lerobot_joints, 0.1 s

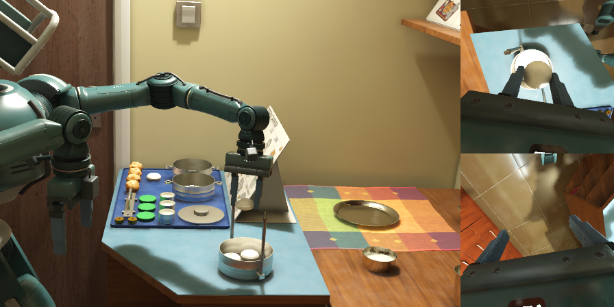R joints 121 68 -101 128 -70 96 -120, 332 -259 275, 1 1 -100, 0 100 1, 110. L joints 100 28 -104 62 111 -82 118, 590 175 197, -2 -17 -98, -100 6 1, 47. Torso joints 377. Base. Camera 786 -1288 797, -15 94 -31, 98 18 5
{"right_j1.pos": 121.3, "right_j2.pos": 67.9, "right_j3.pos": -101.2, "right_j4.pos": 128.0, "right_j5.pos": -69.9, "right_j6.pos": 96.5, "right_j7.pos": -119.9, "right_grip.pos": 100, "left_j1.pos": 99.9, "left_j2.pos": 27.7, "left_j3.pos": -103.6, "left_j4.pos": 61.7, "left_j5.pos": 111.0, "left_j6.pos": -81.8, "left_j7.pos": 118.2, "left_grip.pos": 42, "t1.pos": 377.4, "forward.pos": 0.0, "left.pos": 0.0, "turn_left.pos": 0.0}

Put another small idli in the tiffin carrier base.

{"right_j1.pos": 121.3, "right_j2.pos": 67.9, "right_j3.pos": -101.2, "right_j4.pos": 128.0, "right_j5.pos": -69.9, "right_j6.pos": 96.5, "right_j7.pos": -119.9, "right_grip.pos": 100, "left_j1.pos": 96.4, "left_j2.pos": 27.7, "left_j3.pos": -106.0, "left_j4.pos": 62.1, "left_j5.pos": 110.3, "left_j6.pos": -76.8, "left_j7.pos": 117.5, "left_grip.pos": 40, "t1.pos": 377.5, "forward.pos": -0.2, "left.pos": 0.0, "turn_left.pos": 0.0}
